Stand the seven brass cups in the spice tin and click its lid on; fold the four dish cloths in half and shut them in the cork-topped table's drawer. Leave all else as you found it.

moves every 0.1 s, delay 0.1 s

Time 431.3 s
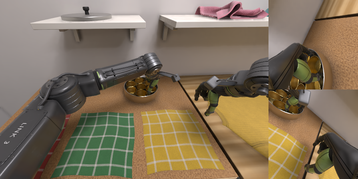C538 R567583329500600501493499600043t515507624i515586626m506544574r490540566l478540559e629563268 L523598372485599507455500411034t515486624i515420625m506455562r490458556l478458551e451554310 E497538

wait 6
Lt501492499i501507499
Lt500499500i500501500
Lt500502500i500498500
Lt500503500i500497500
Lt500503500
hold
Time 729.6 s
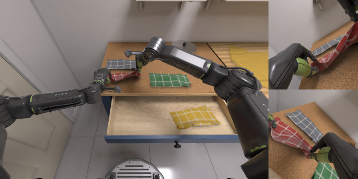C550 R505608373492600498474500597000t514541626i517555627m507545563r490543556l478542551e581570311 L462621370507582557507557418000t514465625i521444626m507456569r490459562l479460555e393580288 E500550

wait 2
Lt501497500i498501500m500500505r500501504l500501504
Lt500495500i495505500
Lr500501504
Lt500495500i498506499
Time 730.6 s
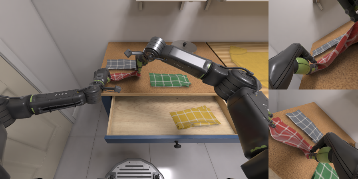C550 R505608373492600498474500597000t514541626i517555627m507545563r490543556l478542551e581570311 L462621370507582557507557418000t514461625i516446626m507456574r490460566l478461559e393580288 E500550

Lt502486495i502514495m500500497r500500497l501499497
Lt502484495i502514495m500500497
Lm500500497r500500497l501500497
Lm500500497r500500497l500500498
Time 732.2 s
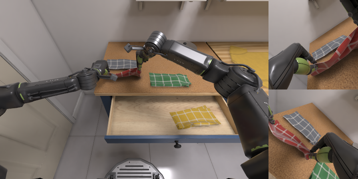C550 R506603375492600498476500597000t514541626i517555627m507545563r490543556l478542551e580567311 L461612374510588546500546411000t514461625i516447626m507455563r490458556l478458551e391569290 E500550

R501492501 L499487504495503500500
R501491501 L499487504495502501500
R502491501500501500500 L500487503495502501500
R501490501 L501485503495503500500
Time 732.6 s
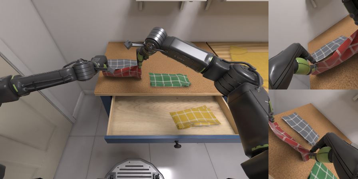C550 R506600376492600498477500597000t514541626i517555627m507545563r490543556l478542551e580565312 L460607375510592538496539408000t514461625i516447626m507455563r490457556l478458551e391564291 E500550

R502490500 L501484502495504500500
R502490500500501500500 L501483501495503501500
R502488499 L501484499494503501500
R502487498 L502484498494504501500e502483503
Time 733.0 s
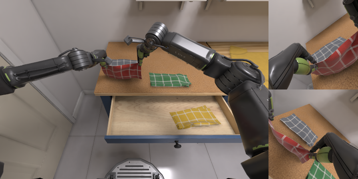C550 R507596377492600498478500598000t514541626i517555627m507545563r490543556l478542551e579563312 L461601376512595530492531405000t514461625i516447626m507455563r490457556l478458551e391558292 E500550

R503487495 L503485495494504501500
R504489490500501500500 L504486490495503501500
R505492485 L505491484496502501500
R505496481 L505495481497500501500
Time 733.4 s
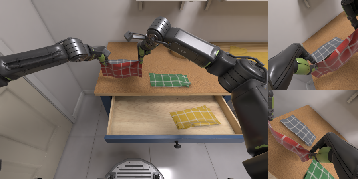C550 R508592373492600498479500598000t514541626i517555627m507545563r490543556l478542551e582561311 L462596372512597522487524404000t514461625i516447626m507455563r490457556l478458551e391553291 E500550

R505498481e511507495 L505498481498500500500
R505499483e509505496 L505499483499500500500
R504500487 L504500486499500500500
R502499491 L503499490499500500500
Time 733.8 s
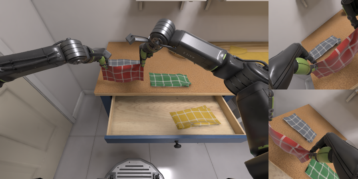C550 R510592367492600498479500598000t514541626i517555627m507545563r490543556l478542551e585562310 L464595366512597520487522403000t514461625i516447626m507455563r490457556l478458551e390553291 E500550

R502499495 L502499494
L501499498
hold
hold
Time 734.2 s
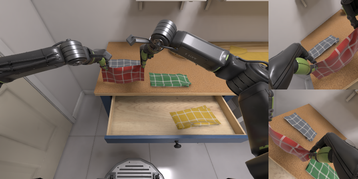C550 R510592365492600498479500598000t514541626i517555627m507545563r490543556l478542551e587562310 L464595364512597520487521403000t514461625i516447626m507455563r490457556l478458551e389553290 E500550

hold
hold
hold
hold
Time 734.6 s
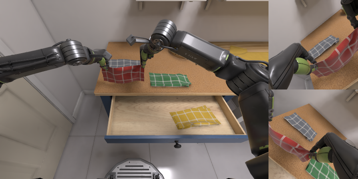C550 R510592365492600498479500598000t514541626i517555627m507545563r490543556l478542551e587562310 L464595364512597520487521403000t514461625i516447626m507455563r490457556l478458551e389553290 E500550

hold
hold
hold
hold
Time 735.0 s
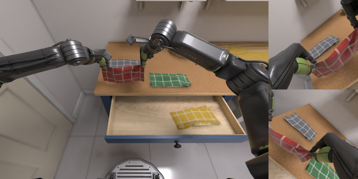C550 R510592365492600498479500598000t514541626i517555627m507545563r490543556l478542551e587562310 L464595364512597520487521403000t514461625i516447626m507455563r490457556l478458551e389553290 E500550

hold
hold
R502499495 L502499495
R505500490 L504499490499500501500
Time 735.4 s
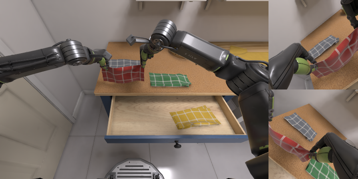C550 R510592365492600498479500598000t514541626i517555627m507545563r490543556l478542551e587562310 L464595364512597520487521403000t514461625i516447626m507455563r490457556l478458551e390553290 E500550

R508500484 L507499484
R510500479 L510499480498500500500
R512500475500499501500 L512500476e501497501
R513500473 L513501474498500500500e502497502
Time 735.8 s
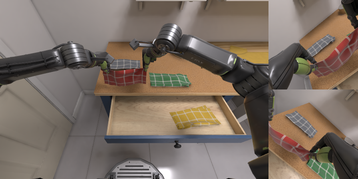C550 R514593357492600498479500598000t514541626i517555627m507545563r490543556l478542551e593564306 L468596356512598517487519403000t514461625i516447626m507455563r490457556l478458551e389553290 E500550

R514501473 L513501474498501501500e503498503
R514503473 L513503474497501501500e504500504
R514505476500499500500 L514505476497500500500e506501506
R515510478 L514511479497500500500e509504508
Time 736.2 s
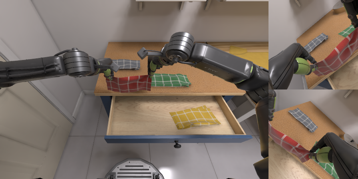C550 R520594346491600499478499598000t514541626i517555627m507545563r490543556l478542551e602565301 L474598345511598514486515402000t514461625i516447626m507455563r490457556l478458551e391552292 E500550

R515515484500498500500 L514515485498500501500e511506510
R513519490 L513519490498500501500e510508510
R512522495499499500500 L512520495
R511522498499499500500 L510521498499500500500
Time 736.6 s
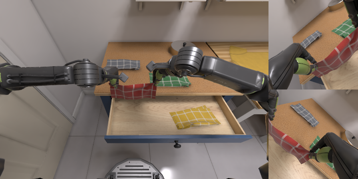C550 R526602342491600498476500597000t514541626i517555627m507545563r490543556l478542551e608569295 L479605341510599511486513402000t514461625i516447626m507455563r490457556l478458551e395555296 E500550

R510522499500498499500 L510522499499500500500
R510522499 L510522499499501500500
R510522499500499500500 L510522499499501500500
R510522499500499501500 L509521499499500500500
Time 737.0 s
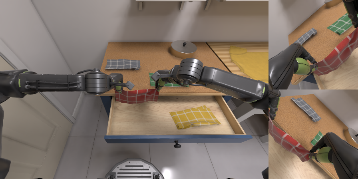C550 R530611341492600498474500597000t514541626i517555627m507545563r490543556l478542551e611571292 L483614341510599510485511402000t514461625i516447626m507455563r490457556l478458551e398560298 E500550

R509520499 L509519499499500500500e510508506
R507518499501499500500 L507517499499500500500
R505516498 L505516499499500500500
R503515496500499500500 L503515498499500500500
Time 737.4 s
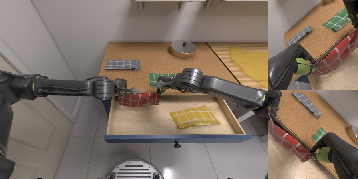C550 R533620341491600498473500596000t514541626i517555627m507545563r490543556l478542551e614575287 L486623341510599508485509402000t514461625i516447626m507455563r490457556l478458551e402564301 E500550

R502514496500498500500 L502514496499500500500
R501514495 L501514495499500500500
R500514494500499500500 L500514495498500500500
R499514493500498500500 L499514495
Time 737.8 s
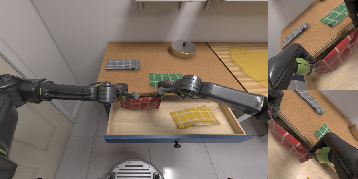C550 R534627340491600498471500596000t514541626i517555627m507545563r490543556l478542551e615578284 L487630339510599505485507401000t514461625i516447626m507455563r490457556l478458551e404569301 E500550

R499513492 L499513494499500500500
R500513491500498500500 L499512492499500501500
R500512490500498500500 L500511491499501501500
R500511489 L500511490499501500500e502503500
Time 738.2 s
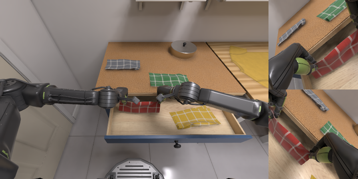C550 R534632337491600497468500595000t514541626i517555627m507545563r490543556l478542551e616580283 L487635337509600504485505401000t514461625i516447626m507455563r490457556l478458551e404572300 E500550

R499510488500498500500 L500510490e500504499
R500510488 L500508490499500500500
R500511487500498500500 L499509489
R500510487500498500500 L500509489499501500500
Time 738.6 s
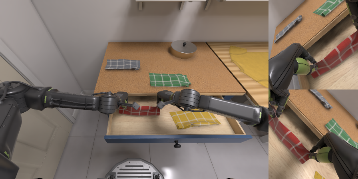C550 R534637332491600497466500594000t514541626i517555627m507545563r490543556l478542551e617581280 L487640333509600502484504401000t514461625i516447626m507455563r490457556l478458551e404574300 E500550

R500510487500498500500 L500509489
R499510488500498499500 L500508489499501500500
R499509488500498500500 L499508489
R499508488500498500500 L499507489
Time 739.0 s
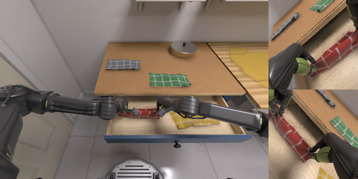C550 R534642327492600497463500593000t514541626i517555627m507545563r490543556l478542551e618583278 L488644328509600501483502401000t514461625i516447626m507455563r490457556l478458551e404577299 E500550

R500508488500498500500 L500507489
R500508488500498500500 L500507490499501500500
R500507488 L500506490
R500507488500498500500 L499506489
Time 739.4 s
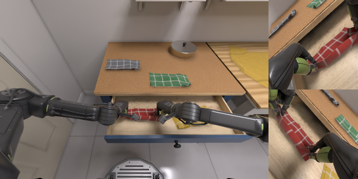C550 R535646321492600496460500592000t514541626i517555627m507545563r490543556l478542551e619585274 L488647323509600500482501402000t514461625i516447626m507455563r490457556l478458551e404581297 E500550

R499507488 L499506489e501502500
R499507488500498500500 L499505489e501502500
R500507488500498500500 L500505489499501500500
R500507488500498500500 L500506489
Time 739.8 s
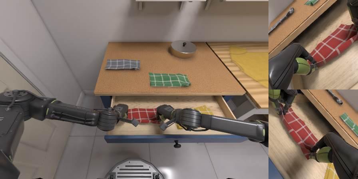C550 R535649317492600496458500591000t514541626i517555627m507545563r490543556l478542551e620586272 L488650319509600499482501402000t514461625i516447626m507455563r490457556l478458551e404582297 E500550

R499506489 L500505491
R500504492501499500500 L500503492
hold
L499500498
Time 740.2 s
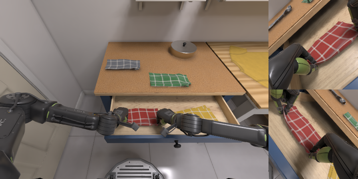C550 R535651314492600497456499590000t514541626i517555627m507545563r490543556l478542551e621587270 L488652316509600499481500402000t514461625i516447626m507455563r490457556l478458551e404584296 E500550

hold
R499499499
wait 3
R499499499 L499499500
hold
hold
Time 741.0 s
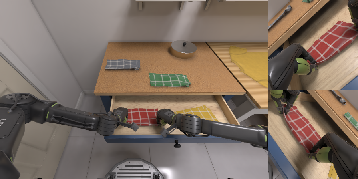C550 R534651314492600497456499590000t514541626i517555627m507545563r490543556l478542551e621587270 L487652316509600499481500402000t514461625i516447626m507455563r490457556l478458551e404584296 E500550

hold
Rt502515495i501486495m500500501 L499498499t502488496i502512496m500500501r500500501l500500501
R500498499t502501499i500498498m500499505r500499504l500500502 Lt501500498i500500499m500501505r500501502
R499497499t502486499i499511499m500498508r500498508l500499503 L500498499t501513499i499486500m500501509r500501505l500501504
Rt502481499i499519500m500499506r500498506l501498507 L500498499t501516499i498481499m499499508r500502505l501502505
R499497499t501480498i499517499 L500497499t501516500i499480499m499500506
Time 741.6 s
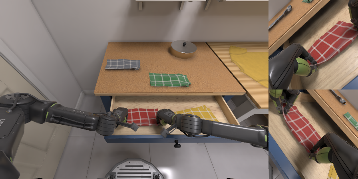C550 R534651313492600497456499590001t515536625i516560626m507543569r490541562l478541554e621587270 L487652316509600499481500402002t515467624i516442627m507456569r490458559l478459553e404584296 E500550

R500497499t500490499i499508499m500500502r500500502 L499497499t500508500i499490499m500501504r500500502
R500496499i500501499r500500502l500500502 L499496498i500497500r500500502l500500502
R500495498m499500504r500500502 L499495498r500500502
R499494498r500500502 L500495498r500500502l500500502
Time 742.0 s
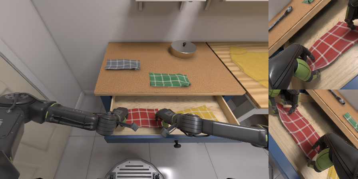C550 R534650313492600497456499590022t515521624i515572625m507543572r490541565l479539559e621586270 L487650316509600499481500402021t515478624i515428625m506457574r490459563l478460557e404583296 E500550

R499494498m500500502 L500494498r500500502
R499492498 L500492498
R500490498 L499490498r500501501
R500488500 L499489500r500501501l501501501
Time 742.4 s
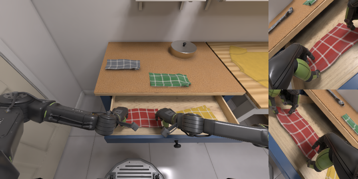C550 R534647313492600497456499590022t515521624i515573625m506543574r490541566l479540559e621585270 L487648315509600499481500402021t515478624i515428625m507457574r490459565l478460559e403582296 E500550

R500487504500501499500 L499486503
R500481508500502499500 L499480506e499485505
R499474510500503500500 L499475509
R498470514500504500500 L498471512
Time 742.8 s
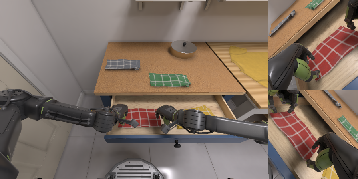C550 R535642314492600497458500591022t515521624i515572625m506543574r490541566l479540559e621583272 L487642317509600499481500402021t515478624i515428625m507457574r490460566l479461560e403579297 E500550

R497473515500504500500 L496472513
R497482510 L497482508
L499494502
hold
